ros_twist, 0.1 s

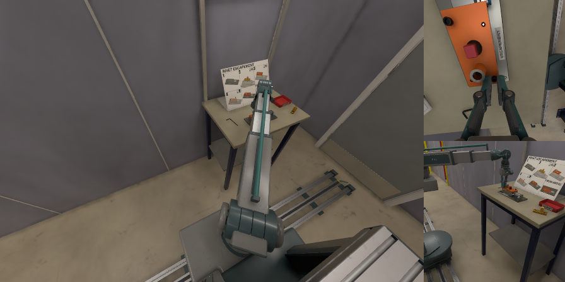R 574 -449 914, 0 0 -100, -99 13 0, 9. Base. Camera 24 137 1558, 58 -27 -77, -43 -90 0

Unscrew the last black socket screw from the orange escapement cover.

twist: {linear: {x: -0.015, y: -0.004, z: 0.000}, angular: {x: 0.00, y: 0.00, z: 2.09}}
gripper: {position: 0.007}
cmd_vel: {linear: {x: 0.000, y: 0.000}, angular: {z: 0.00}}
